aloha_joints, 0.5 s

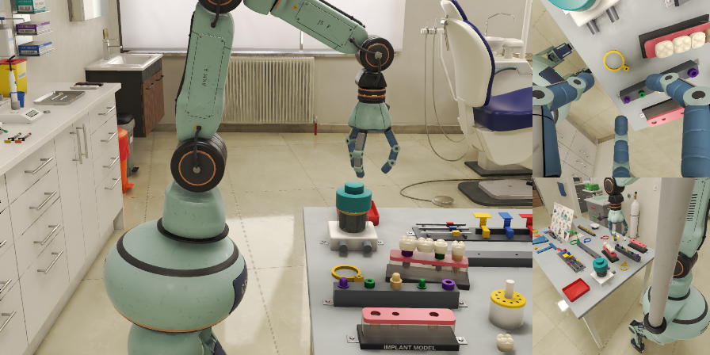R joints -7 -4 116 -2 61 61, 350 35 1117, -1 -1 -100, 60 -80 1, 65, tips 0 -43 147, 34 20 147, -34 20 147. Torso joints 285. Base. Camera 271 -1322 1540, -10 94 -32, 99 11 0
[-0.113, -0.077, 2.030, -0.032, 1.071, 1.058, 0.46, 0.000, -0.043, 0.147, 0.034, 0.020, 0.147, -0.034, 0.020, 0.147, 0.285, 0.000, 0.000, 0.000]

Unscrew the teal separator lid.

[-0.443, 0.012, 1.974, -0.068, 1.049, 2.443, 0.45, 0.000, -0.040, 0.146, 0.034, 0.020, 0.146, -0.034, 0.020, 0.146, 0.285, 0.000, 0.000, 0.000]
